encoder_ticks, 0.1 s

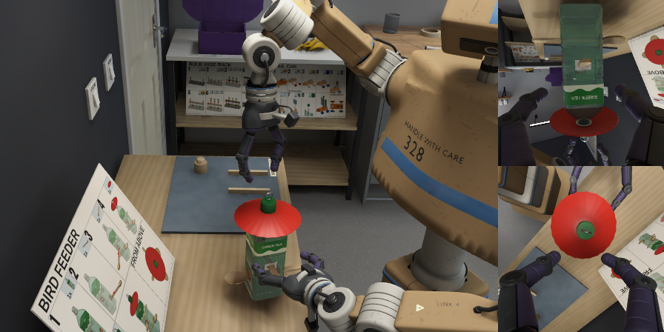R joints 132 15 -115 86 -72 43 143, 420 -150 291, 0 13 -99, 95 30 4, 54, tips 0 -35 146, 0 35 147. L joints 71 24 -95 78 -17 33 -32, 423 -43 135, -8 -95 -30, 100 -8 0, 90, tips 0 54 146, 0 -53 146. Torso joints 550. Base. Camera 860 626 812, -41 -77 -50, -89 45 3
3549,2220,738,3024,1229,2533,3680,54,0,-35,146,0,35,147,2856,2323,970,2934,1858,2423,1684,90,0,54,146,0,-53,146,550,0,0,2048

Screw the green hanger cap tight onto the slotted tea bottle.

3555,2371,737,3072,1259,2550,3624,54,0,-35,146,0,36,147,2876,2388,973,2963,1841,2465,1681,90,0,53,146,0,-53,146,550,0,0,2048
